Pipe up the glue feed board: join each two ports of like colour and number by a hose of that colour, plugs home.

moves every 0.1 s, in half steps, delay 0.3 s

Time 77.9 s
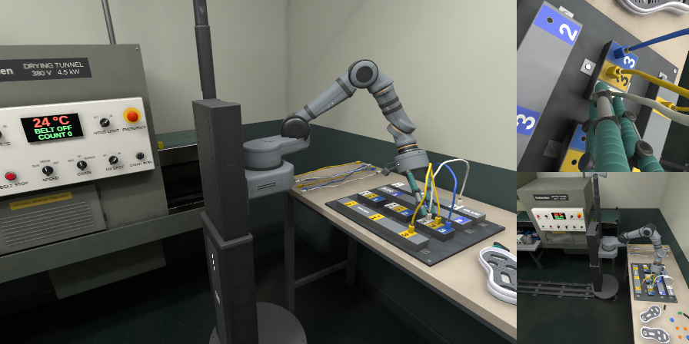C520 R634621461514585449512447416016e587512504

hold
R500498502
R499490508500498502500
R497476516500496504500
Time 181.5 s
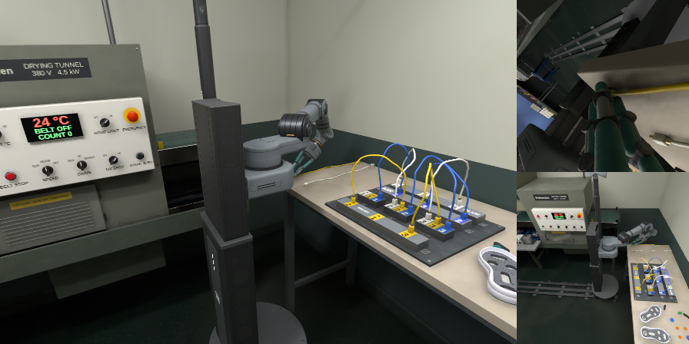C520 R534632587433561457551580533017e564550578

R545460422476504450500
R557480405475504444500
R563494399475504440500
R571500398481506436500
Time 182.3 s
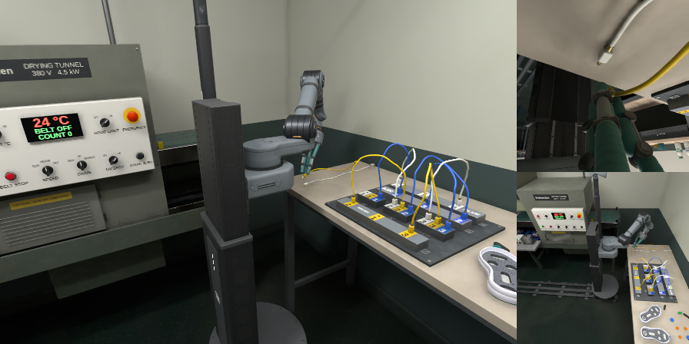C520 R551619561476580444592537514016e556518563

R593492424517520445500
R593480424521522448500
R591468424521524448500
R585456423522528452500
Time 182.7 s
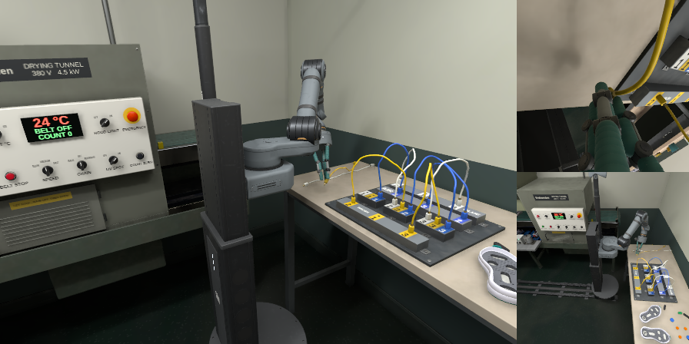C520 R570620542507585449600493503016e555508547

R581452425524530456500
R576466430524528458500
R568486440521526462500
R550510458515518469500
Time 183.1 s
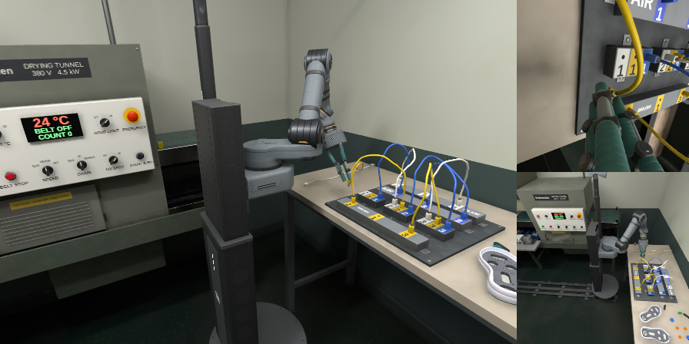C520 R590613526531586459589459481016e555500525

R530526475510510481500
R517528489505506488500
R507520495503504494500
R502510498502502496500
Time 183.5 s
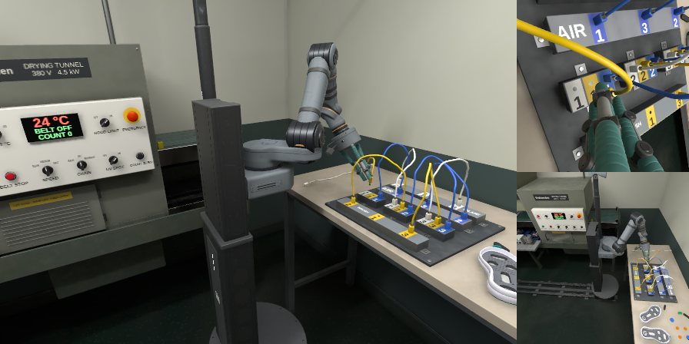C520 R604610513546582466570443458016e555498512

hold
hold
hold
hold
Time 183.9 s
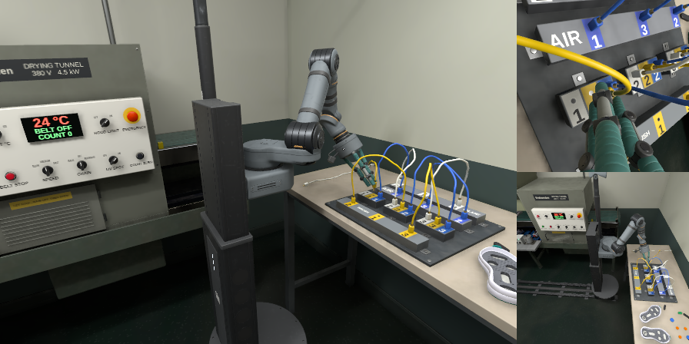C520 R606614511550580467565440454016e557502513

R500510500502500498500
R500520502502500496500
R500522502
R500518502
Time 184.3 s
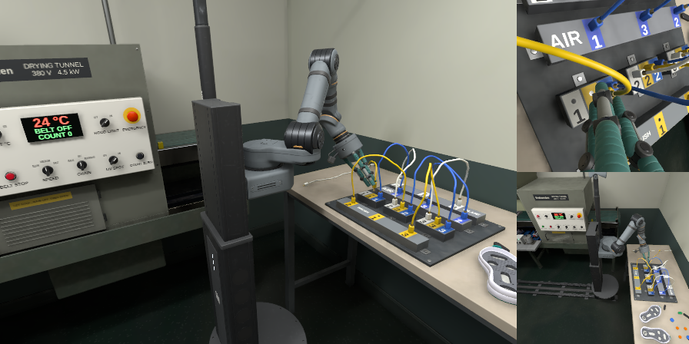C520 R606614511550580467565440454016e556502513

R500518500
R500520498
hold
R500508500
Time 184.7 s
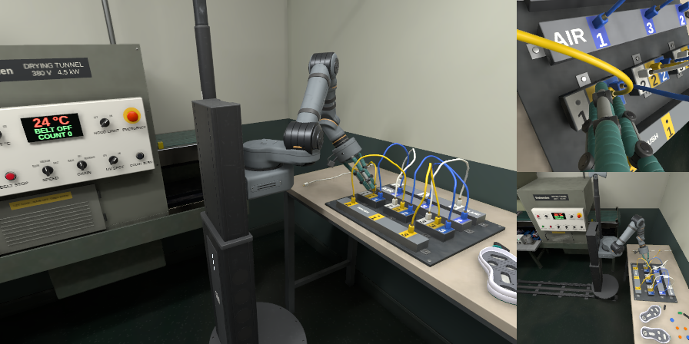C520 R606618511552579467564439453016e557505515

R500506500502500502500
hold
hold
R500510498512498521500
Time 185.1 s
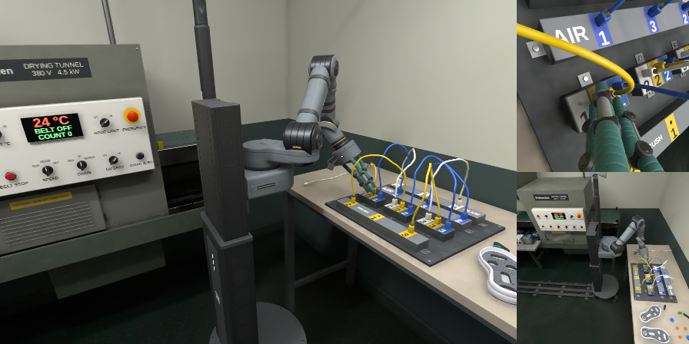C520 R606620511552579467564438454016e558507516

R500514498523498534500
R500518500520498526500
R498524502
R500532504500500504500
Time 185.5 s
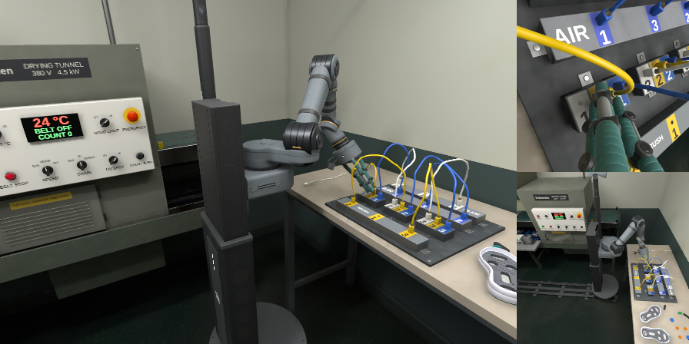C520 R606621511549582470567443452016e559506513

R500536502
R500536502
hold
hold
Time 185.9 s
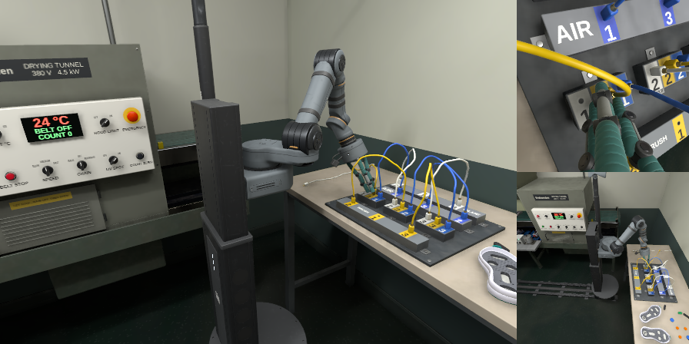C520 R607621511542587475570451449016e561503509

R500512500502500504500
R500500500500500502500
R500496500
R500496500500500500500
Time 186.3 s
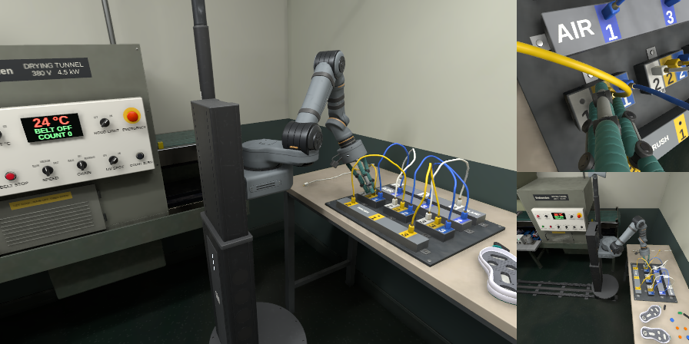C520 R607622511542587475570451449016e561504510

hold
hold
hold
R500496500500500498510
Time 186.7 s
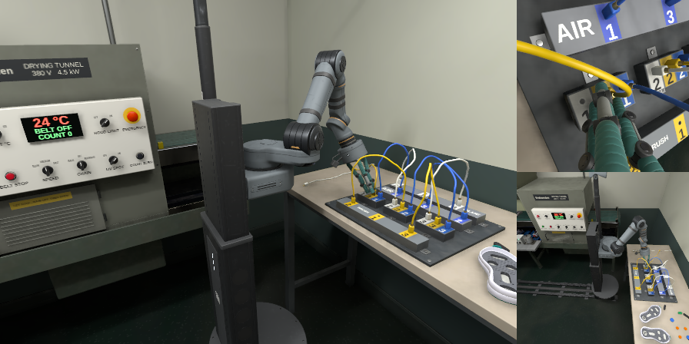C520 R607622511542587475571451449016e561504509

R500496500500500498508
hold
hold
hold
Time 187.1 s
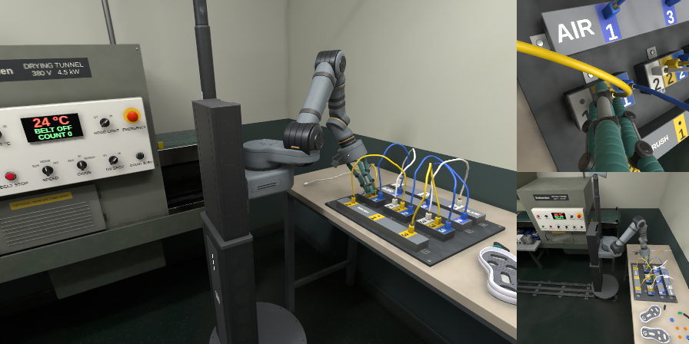C520 R607622511542587475571451449017e561504509

R496494502
R492486505502500500500
R485470515508504501500
R478456526512506501506
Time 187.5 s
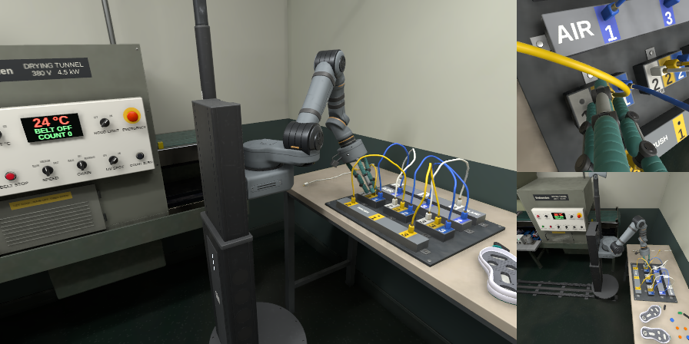C520 R607621511542587475570451449024e561504509

R475460552526512502500
R477478580542520506500
R487512601553526509500
R501542608557526509500
